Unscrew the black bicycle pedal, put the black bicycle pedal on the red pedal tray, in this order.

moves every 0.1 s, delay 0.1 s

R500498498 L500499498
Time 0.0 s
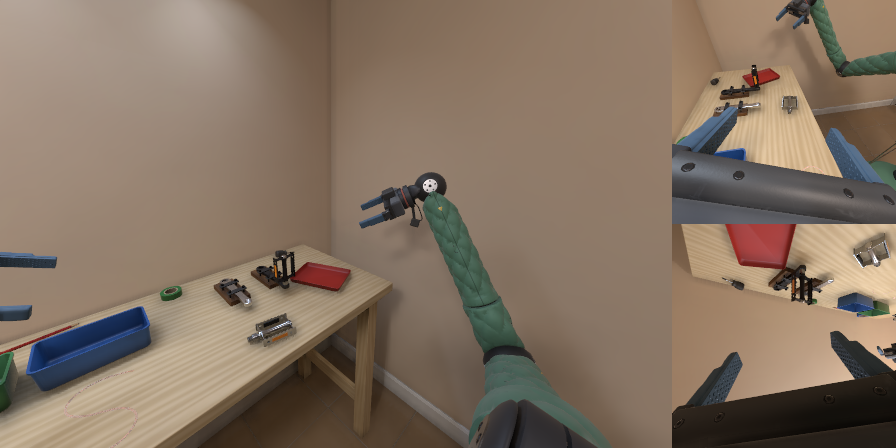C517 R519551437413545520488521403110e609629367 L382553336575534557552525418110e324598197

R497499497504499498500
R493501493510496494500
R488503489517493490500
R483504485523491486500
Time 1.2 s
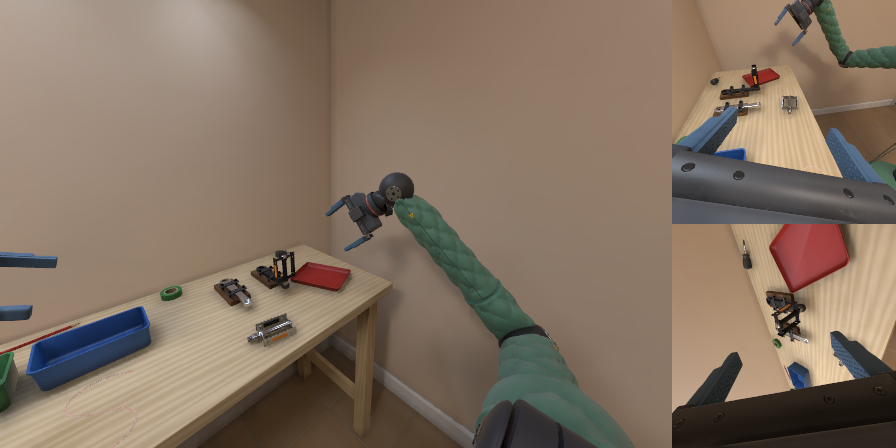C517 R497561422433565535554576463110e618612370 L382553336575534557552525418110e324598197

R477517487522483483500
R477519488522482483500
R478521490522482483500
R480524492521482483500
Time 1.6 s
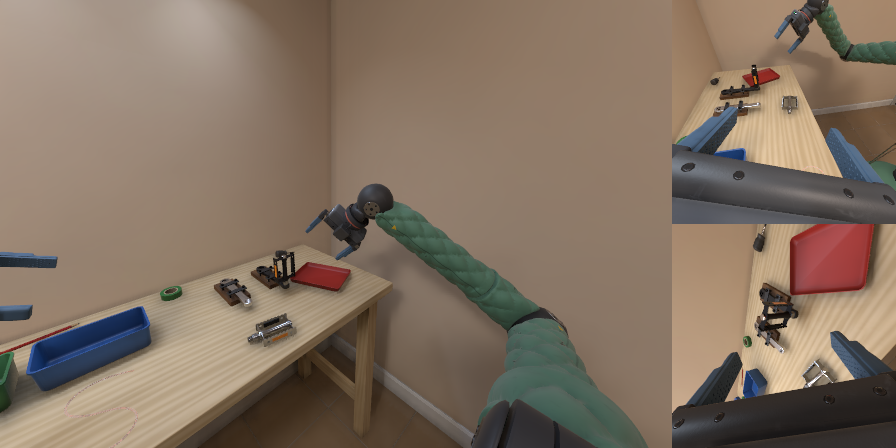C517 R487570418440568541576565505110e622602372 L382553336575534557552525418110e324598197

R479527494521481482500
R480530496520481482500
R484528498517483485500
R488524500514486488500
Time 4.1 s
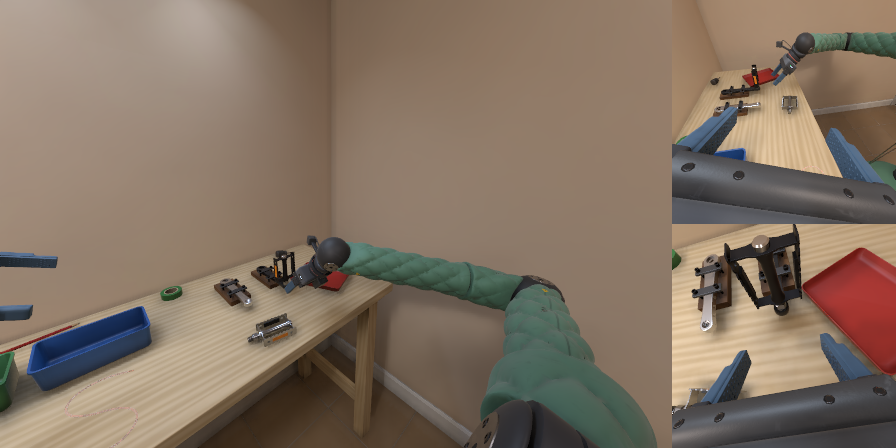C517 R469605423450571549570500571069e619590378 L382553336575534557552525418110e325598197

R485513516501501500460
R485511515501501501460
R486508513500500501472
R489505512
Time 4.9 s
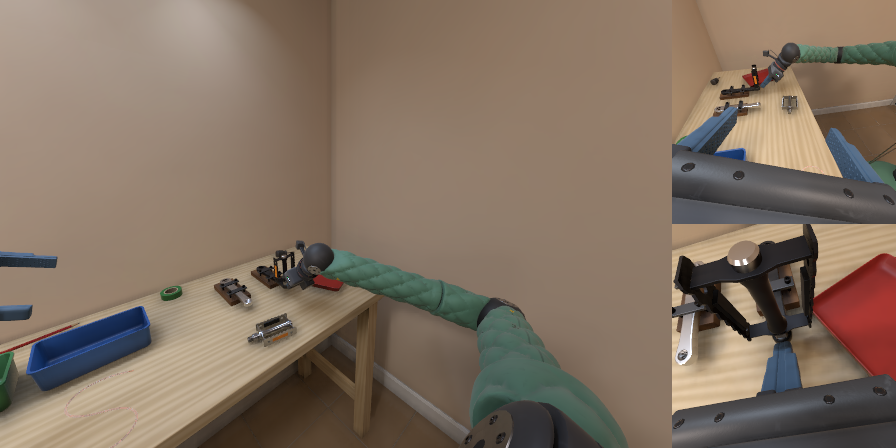C517 R459613434450571549571501571000e606606382 L382553336575534557552525418110e325598197

R496498503
hold
R499498500501500500500
Re493509500
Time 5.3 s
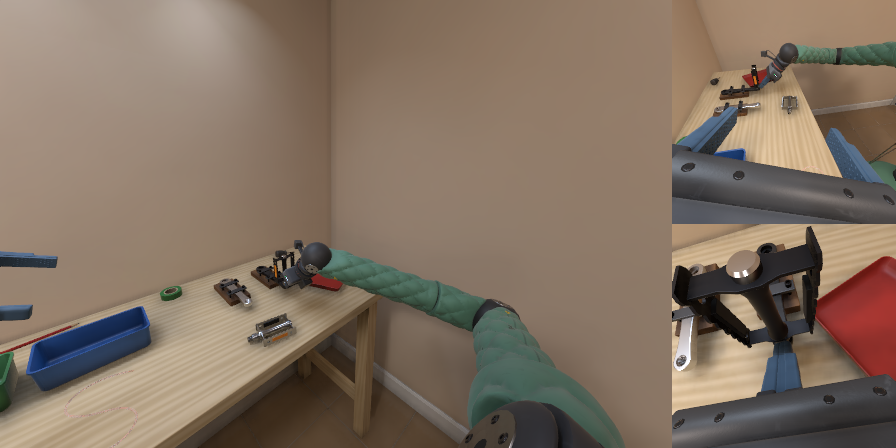C517 R458613435450571550571500571000e604607382 L382553336575534557552525418110e325598197

hold
hold
R506498507
R512498513
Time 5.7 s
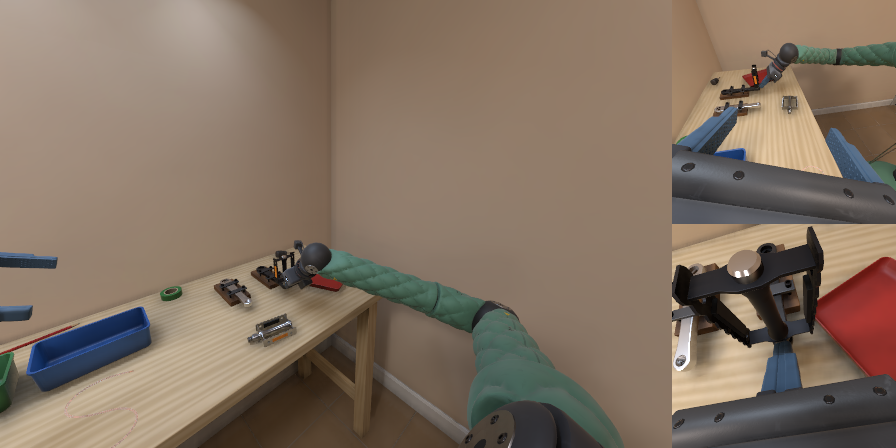C517 R459613435450571550570500571000e605607382 L382553336575534557552525418110e325598197

R514498508
R509498495
R493497481
R479498474
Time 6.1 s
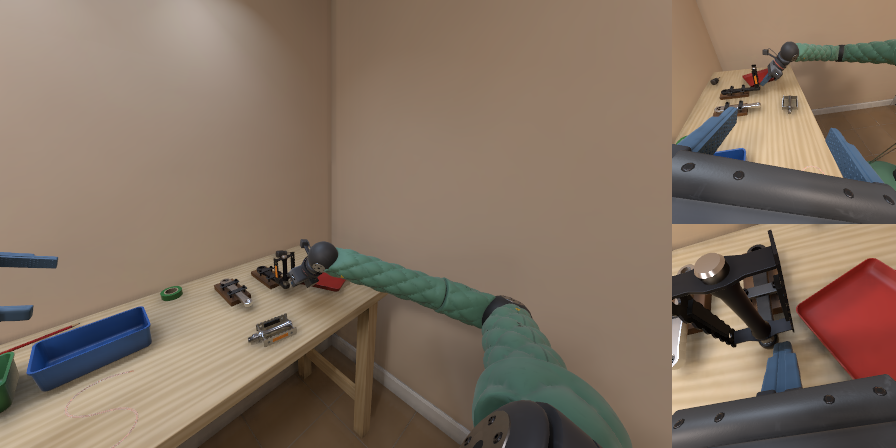C517 R461613434450571550571500571000e608605381 L382553336575534557551525418110e324598197

R478498484 L499499498
R486498499
R501498509e492508501
R512499513 L501498498
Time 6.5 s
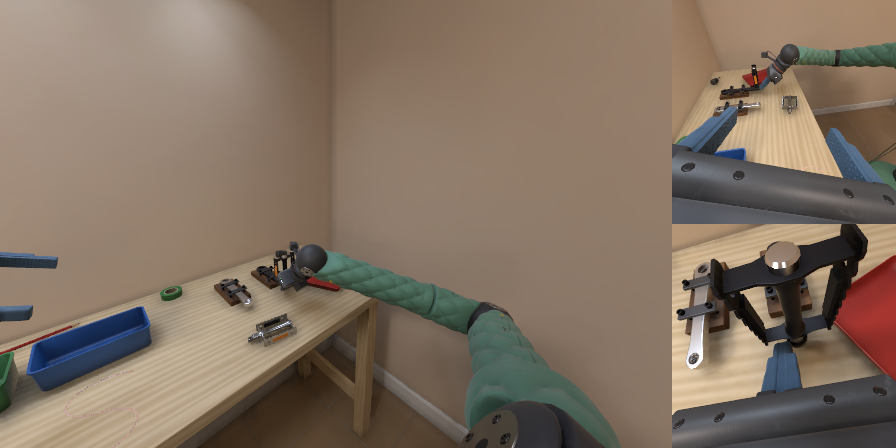C517 R455613432450571550570500571000e602610382 L382553336575534557551525418110e325598197

R518498517
R521498520
R516500511
R508499495
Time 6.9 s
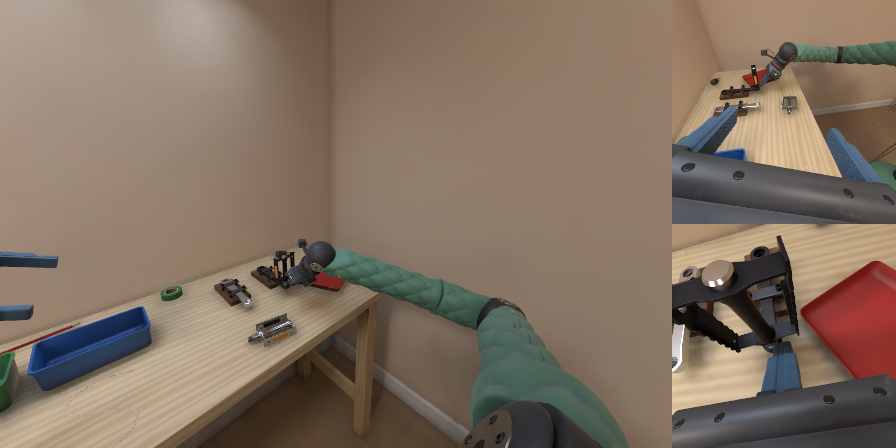C517 R462613438450571550570500571000e608604381 L382553336575534557552525418110e325598197

R492496480
R478497473
R478498484
R487498499 L500499499
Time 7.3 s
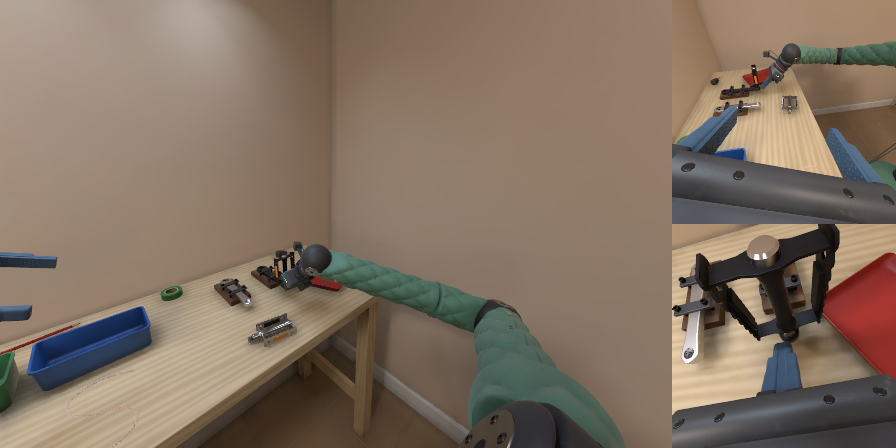C517 R456613431450571550571500571000e603609383 L382553336575534557552525418110e325598197

R501498509e493507501
R512499513e505499498 L501498498
R518498517e510493497
R520498519
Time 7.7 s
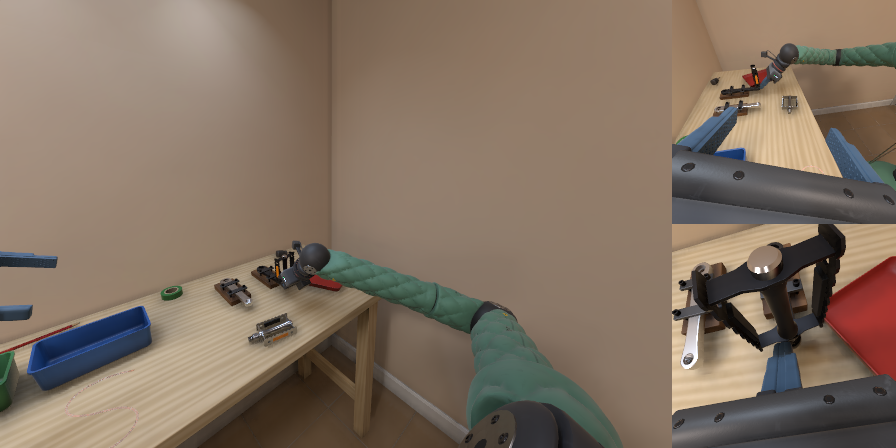C517 R460612437450571549570500571000e605607382 L382552336575534557552525418110e325598198

R515500511
R508500496 L499500499
R492497480
R478497473
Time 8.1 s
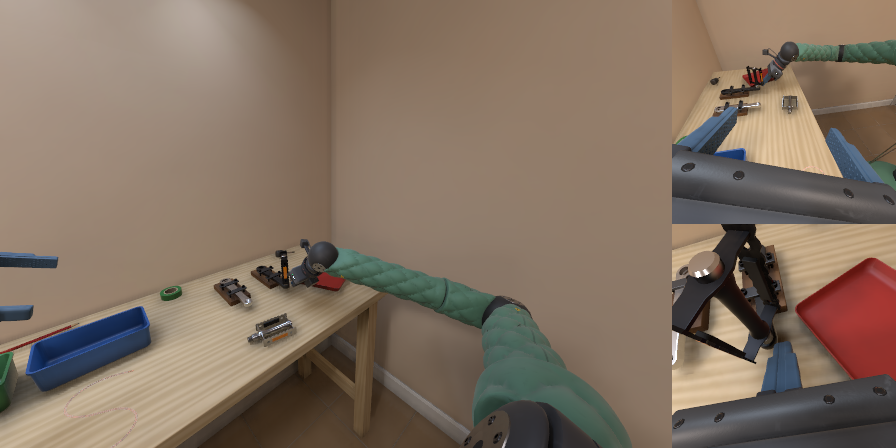C517 R459613433450571550570500571000e608605381 L382553336575534557552525418110e324598197

R478498484
R487498499
R501498510
R512498513e505498498
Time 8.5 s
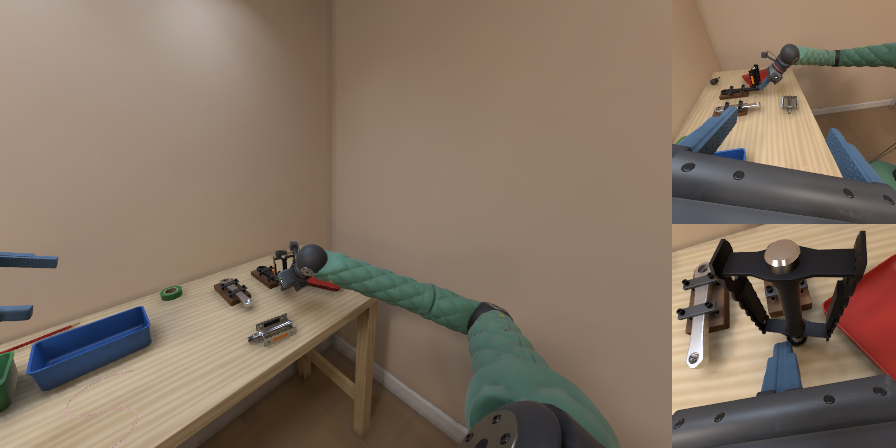C517 R456613433450571550570500571000e602610383 L382553336575534557552525418110e325598197

R517498515e509494497 L500498498
R518498517e510493497
R514499508
R508499495
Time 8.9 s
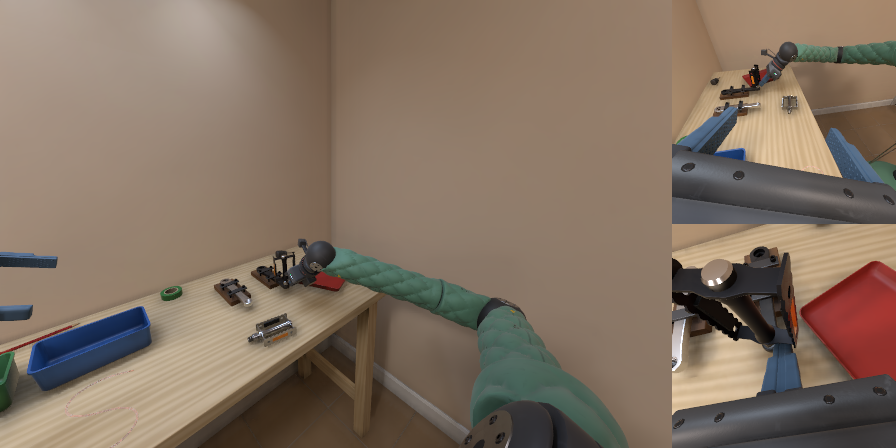C517 R462613438450571550570500571000e608605381 L382553336575534557552525418110e325598197

R493498480 L500498498
R478498473
R477498484
R486498499
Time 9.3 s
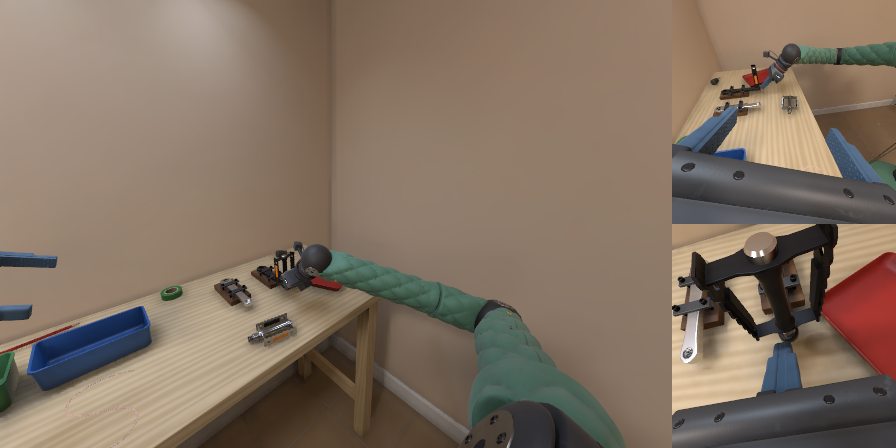C517 R456613430450571550571500571000e602609382 L382553336575534557552525418110e325598197

R501498510
R512498513
R518497516e509493497
R517498519e508495497 L500499499
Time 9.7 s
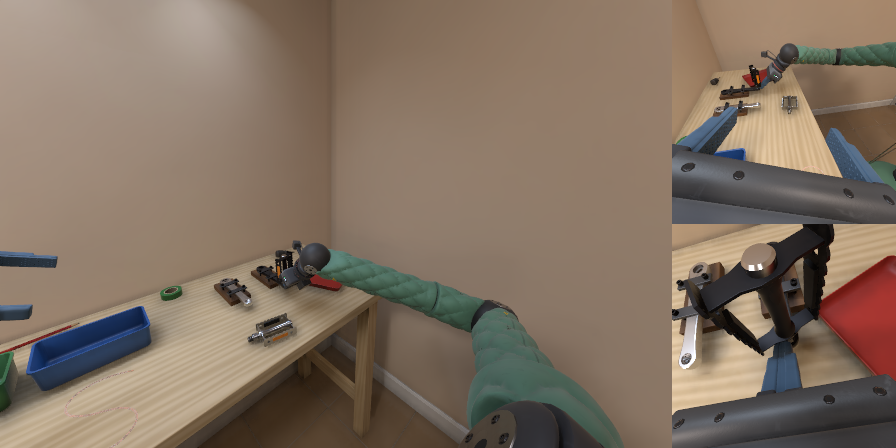C517 R459612435450571549570500571000e605607382 L382552336575534557552525418110e325598198

R509500513
R503500505
hold
R501496498
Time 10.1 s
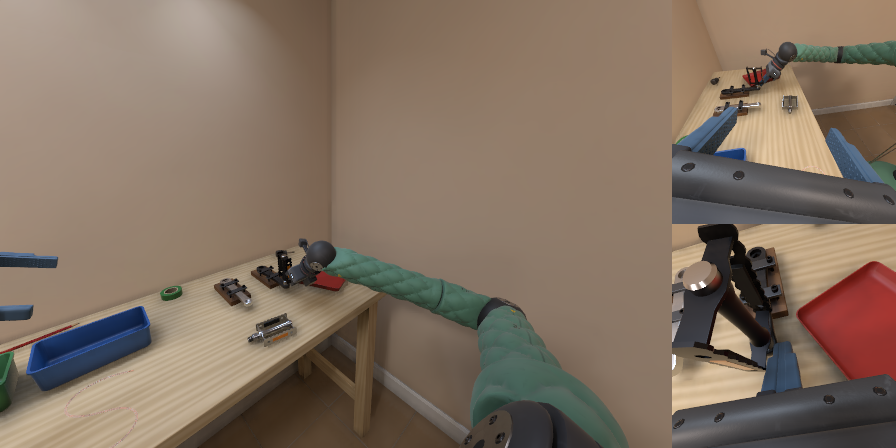C517 R461613438450571550571500571000e607605381 L382553336575534557552525418110e325598197

L501498497
L500498498
hold
hold
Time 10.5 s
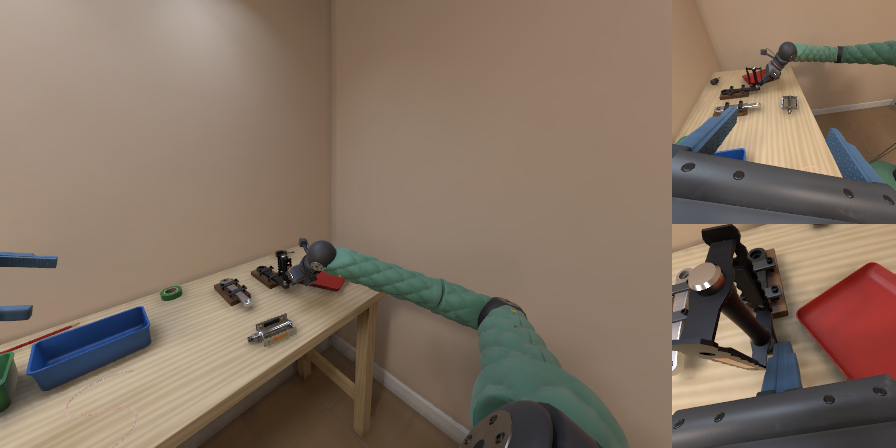C517 R461613438450571550571500571000e607605381 L382553336575534557552525418110e325598197

hold
hold
R504498495
R505498489
R492498480
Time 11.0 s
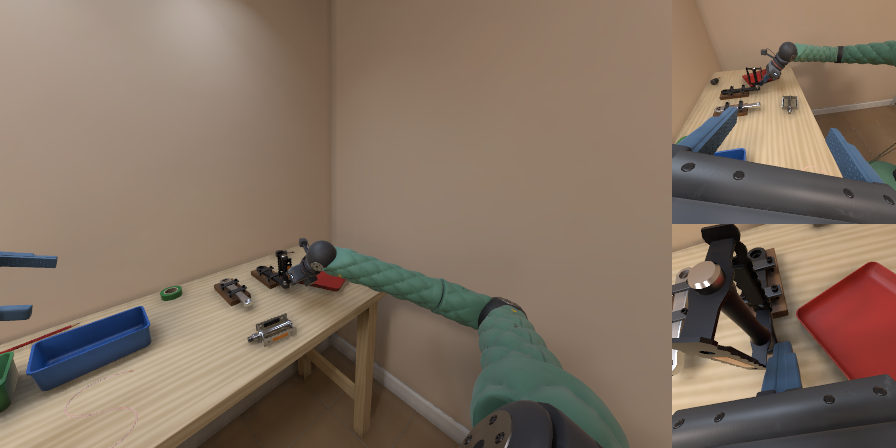C517 R462612437450571550571500571000e609604381 L382553336575534557552525418110e325598197

R478498474
R478498485
R486498499 L500499499
R501498509
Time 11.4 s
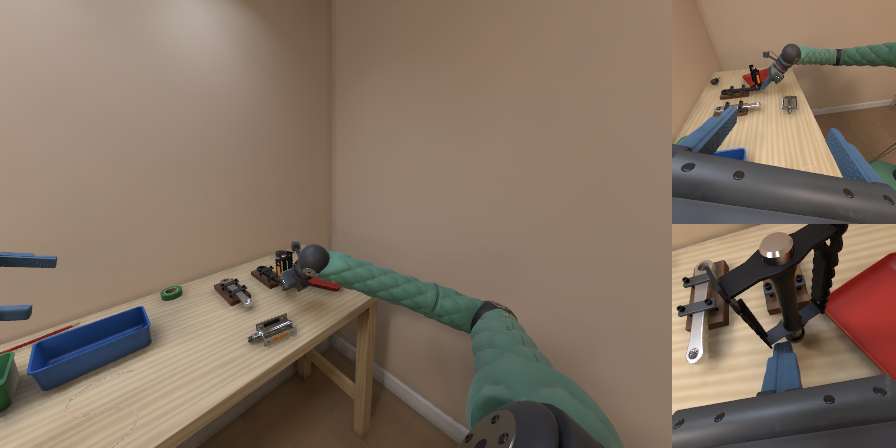C517 R455612431450571550571500571000e601610383 L382553336575534557552525418110e325598198

R512499513e505499498
R518498517 L501498498
R518498519
R513500511
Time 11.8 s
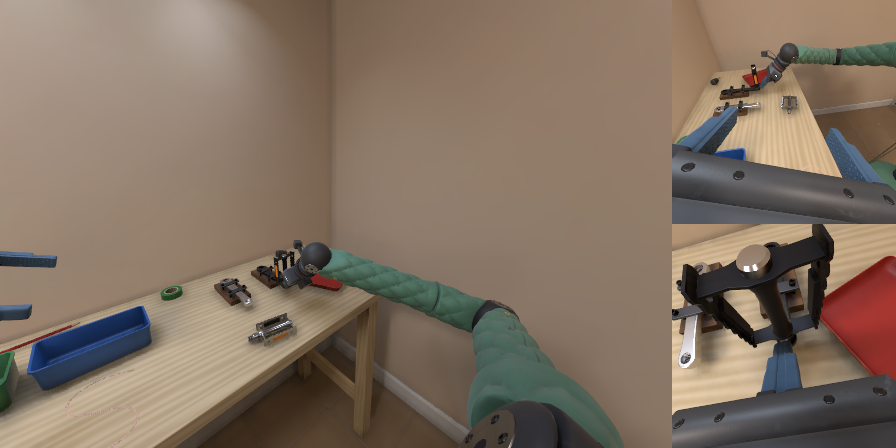C517 R460612437450571549570500571000e606605382 L382552336575534557552525418110e325598198

R508500496 L499500499
R493497481
R479496473
R477498483
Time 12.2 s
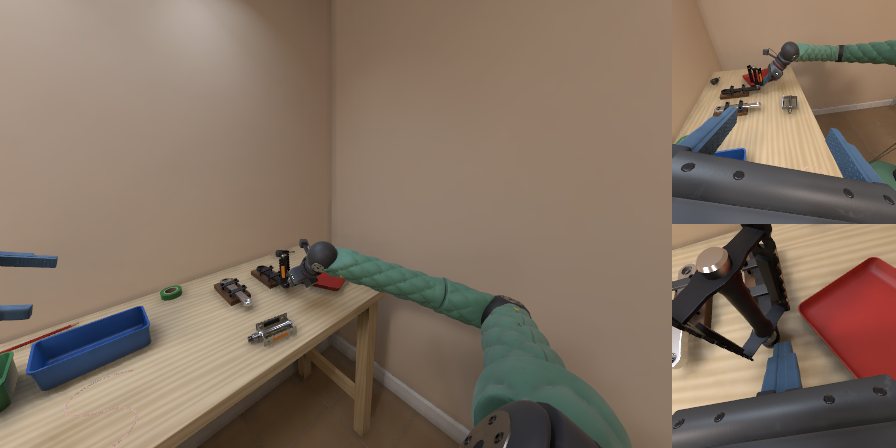C517 R459612433450571550570500571000e604607382 L382552336575534557551525418110e324598197

R487499499
R501498509e492507501 L500498499
R512498514
R517498515 L501498498
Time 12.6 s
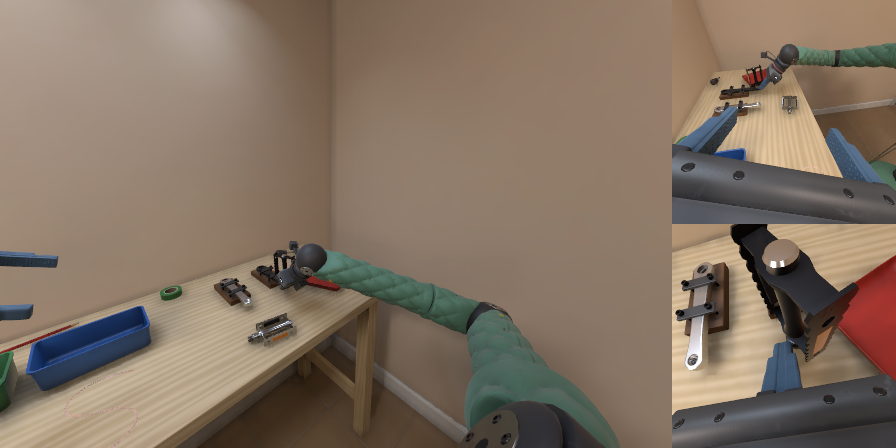C517 R456612433450571550570500571000e603609382 L382552336575534557552525418110e325598197

R518498518
R513500509 L500500500
R508499494
R493497480 L499498497
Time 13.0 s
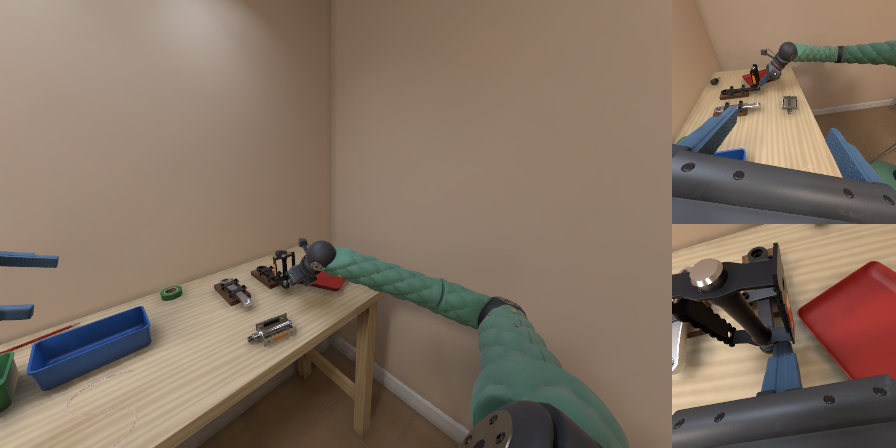C517 R462613437450571550570500571000e609603381 L382553336575534557552525418110e325598197

R479497474e471526506
R478498484
R486499499
R501498509
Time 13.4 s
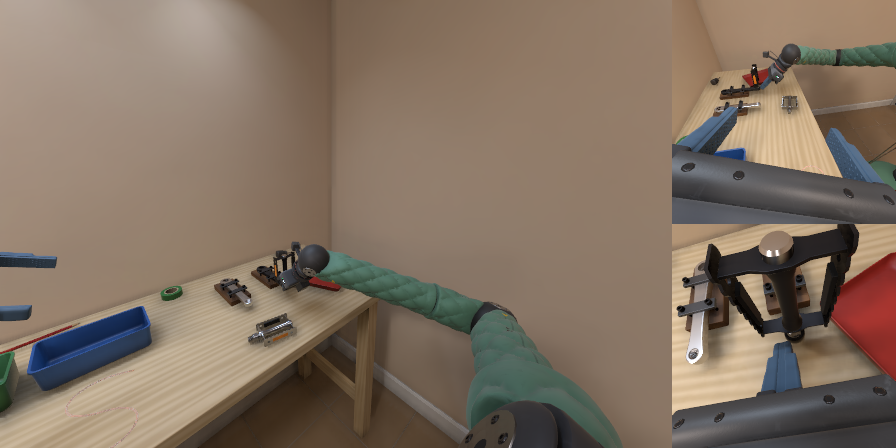C517 R455612431450571550571500571000e601611383 L382553336575534557551525418110e325598198

R512498513 L501498498
R518497516
R518497519
R513500510
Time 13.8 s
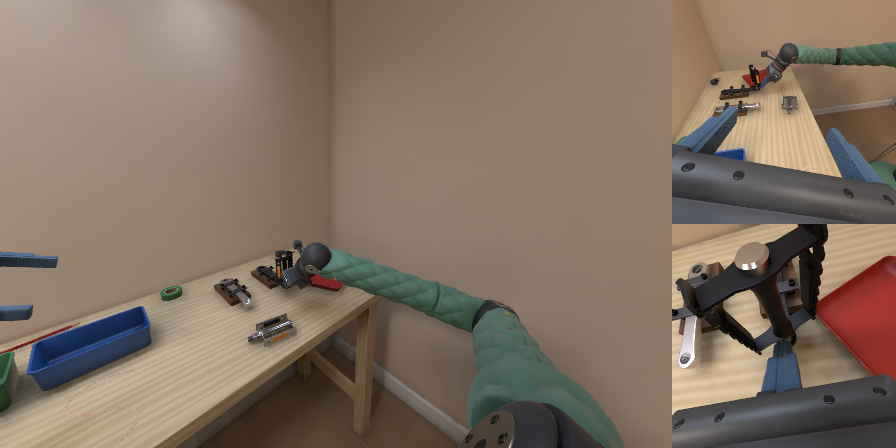C517 R460612437450571549570500571000e606605382 L382552336575534557552525418110e325598198

R508500496
R492497481e487514502
R479496474e471527506
R477498483 L499498497
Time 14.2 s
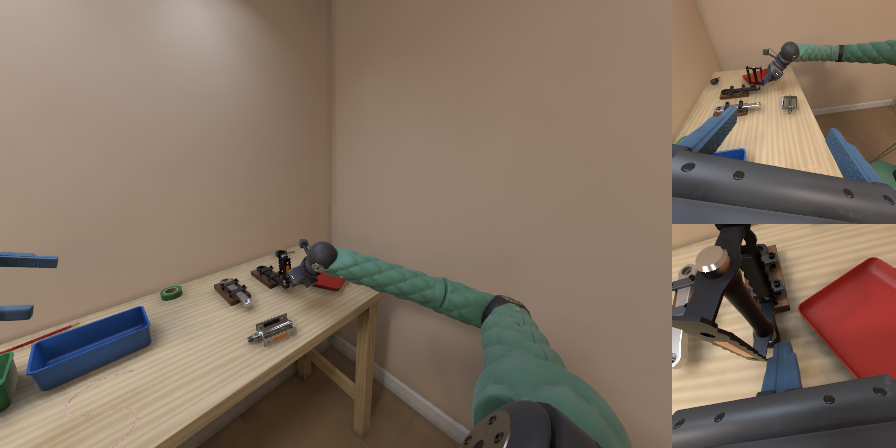C517 R459612433450571550570500571000e604608382 L382553336575534557551525418110e325598197

R486498498
R501498509
R512498514 L501498499
R518498517
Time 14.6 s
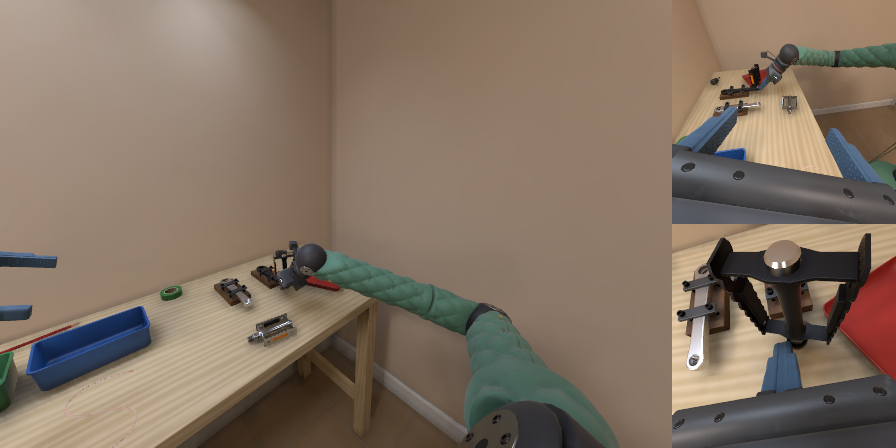C517 R456612432450571549570500571000e603609382 L382553336575534557552525418110e325598197

R517498519 L501499499
R509499515
R503500506
hold
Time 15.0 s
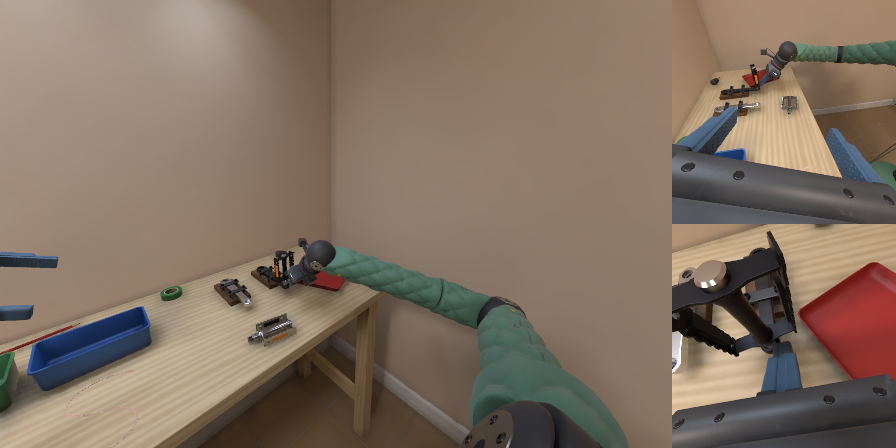C517 R461612439450571549570500571000e606605382 L382553336575534557552525418110e325598197

hold
hold
L500498498
R503498497
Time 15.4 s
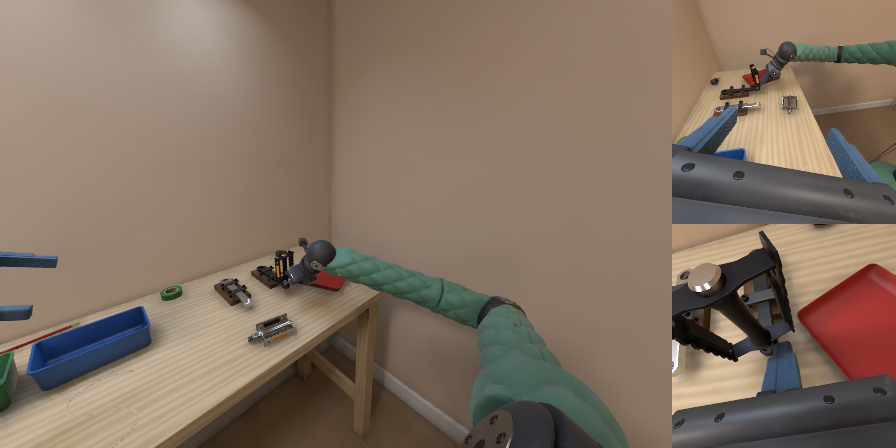C517 R461612439450571550571500571000e607605381 L382553336575534557552525418110e325598197

R506498493e502502498
R499498485e495507500
R484498475e479521504
R476498478
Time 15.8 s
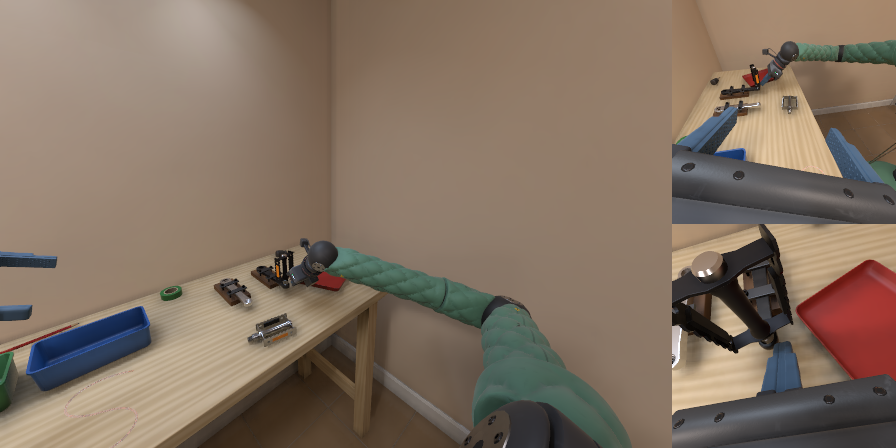C517 R459612432450571550571500571000e606607381 L382553336575534557552525418110e324598197

R481498493
R494499505
R508498511
R516497515
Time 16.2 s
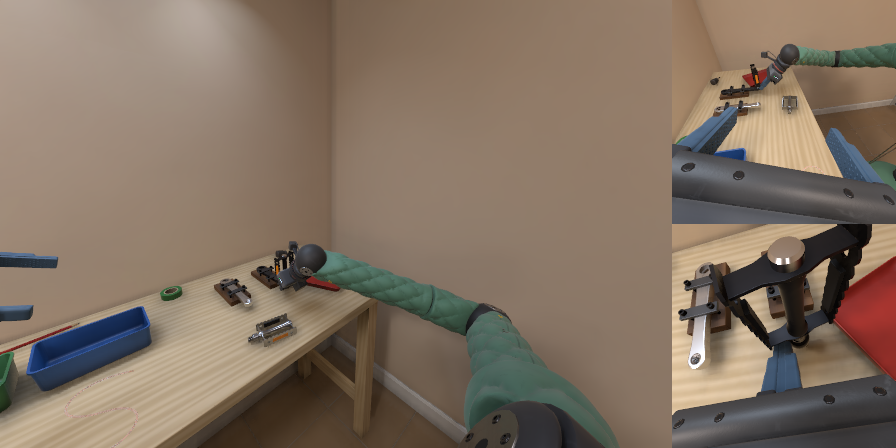C517 R455612432450571550571500571000e602610382 L382553336575534557552525418110e325598197

R518498518 L501498498
R516498517
R511501503
R500499488e498508499
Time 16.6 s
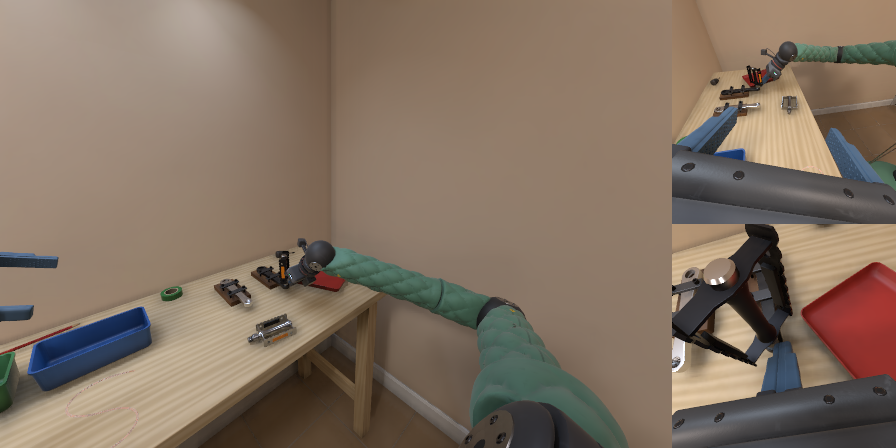C517 R461612438450571549570500571000e608604381 L382553336575534557552525418110e325598198

R484497475e480522504 L500498496
R477497477e470527507
R481497491 L499499498
R493498504
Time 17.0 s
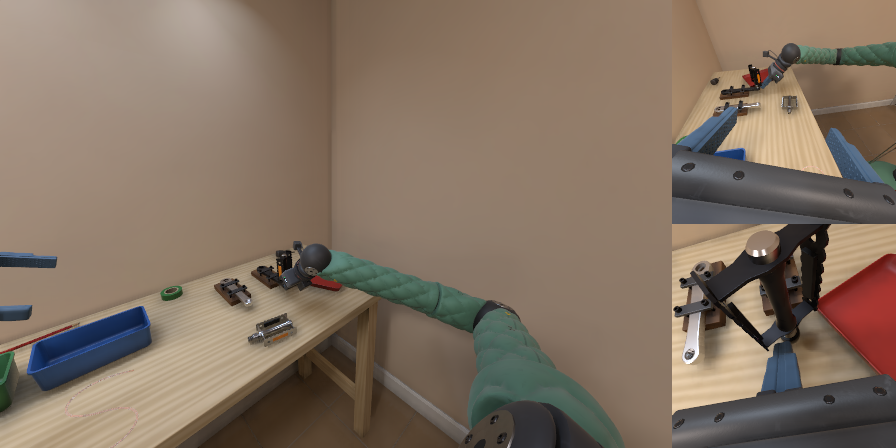C517 R456612431450571550571500571000e601611383 L382553336575534557551525418110e325598197

R507498512 L501498499
R516498515
R519498518
R516498515
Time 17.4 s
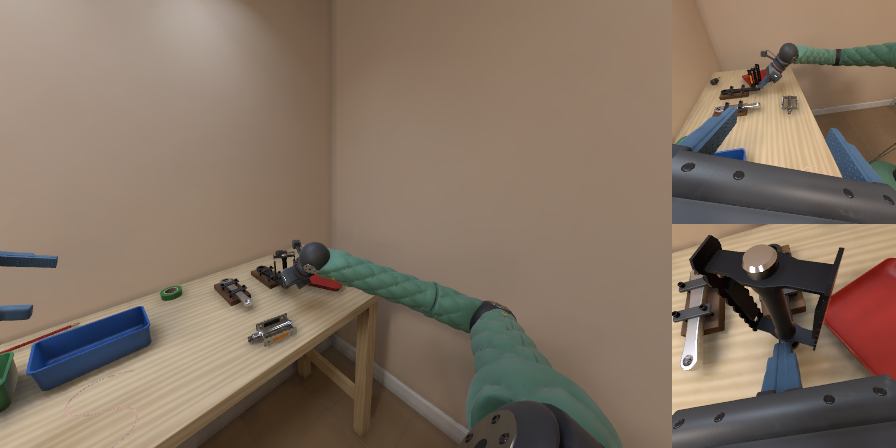C517 R459612435450571550570500571000e606606382 L382552336575534557552525418110e325598198

R512500502
R501499488
R484497475e479522504 L500498497
R477497477e469529506
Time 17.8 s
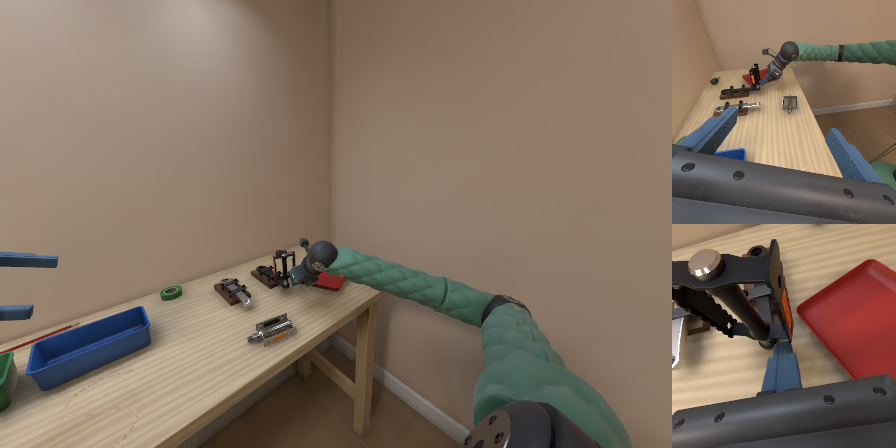C517 R461612434450571550571500571000e606606381 L382552336575534557552525418110e325598197

R481497492
R493498505 L500499499
R507499512
R516498515 L501498498
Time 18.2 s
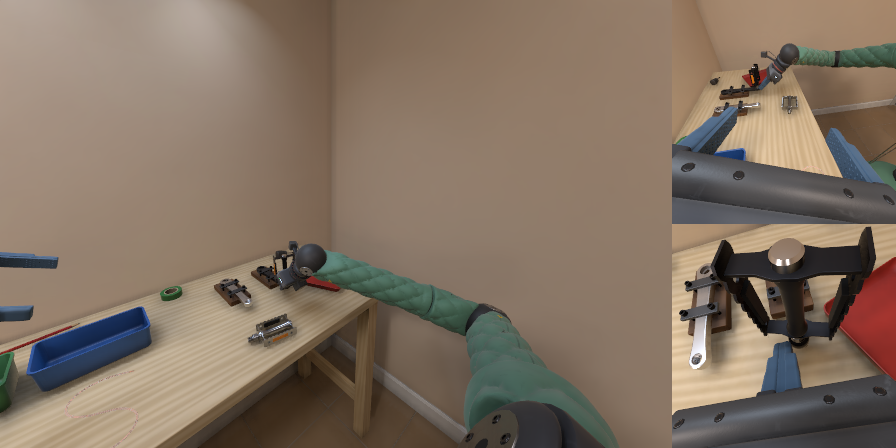C517 R456612432450571549570500571000e602610382 L382553336575534557552525418110e325598197

R519498519
R517498517 L500499500
R511501503
R501498488
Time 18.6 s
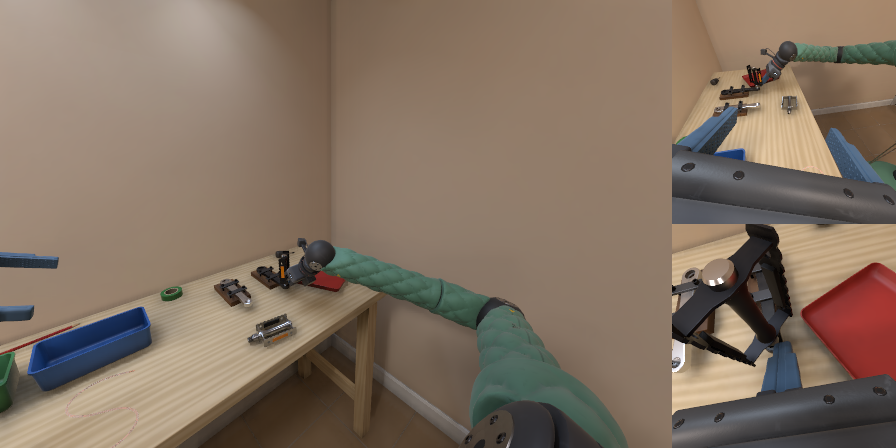C517 R461612438450571549570500571000e608604381 L382553336575534557552525418110e325598197

R484496475e480521504
R477497476e469529507
R481498491
R494498505 L500499499
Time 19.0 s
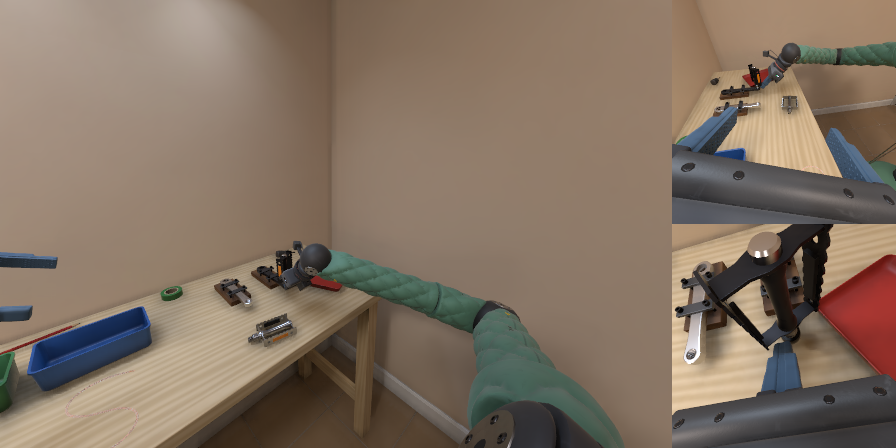C517 R455612431450571550571500571000e601610383 L382553336575534557551525418110e325598198

R507498512
R515497515 L501498498
R518498519
R514499519 L500499500
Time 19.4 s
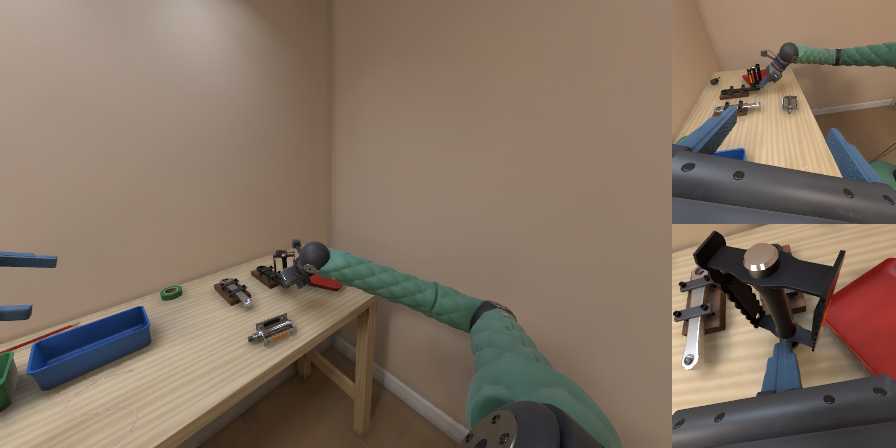C517 R459611436450571550570500571000e605606383 L382552336575534557552525418110e325598198

R505501510
R501500502
L500498497
hold
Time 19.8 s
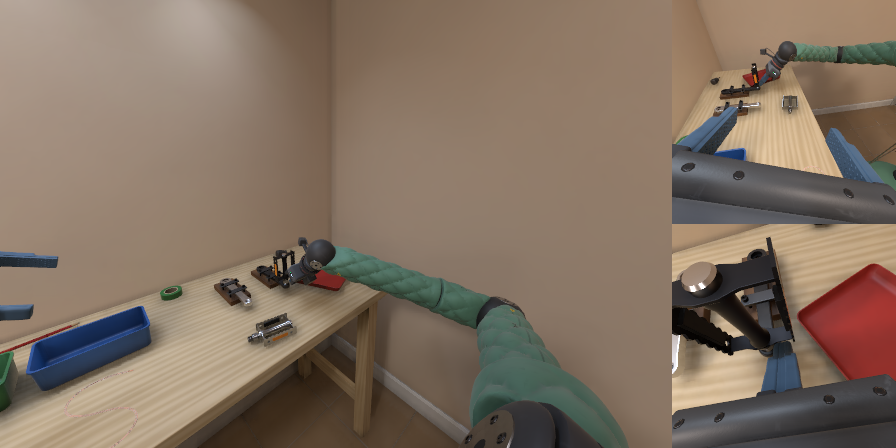C517 R461612438450571550571500571000e607605381 L382553336575534557552525418110e325598197

hold
R505497495
R505497490
R492496481e488514502
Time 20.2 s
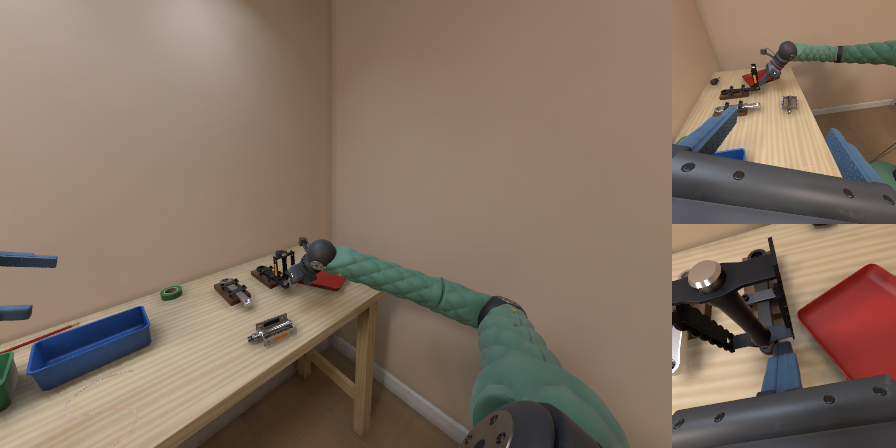C517 R462611437450571550571500571000e609603381 L382552336575534557552525418110e325598197

R478497475e472528506
R477498484 L499499499
R487498499
R501498509
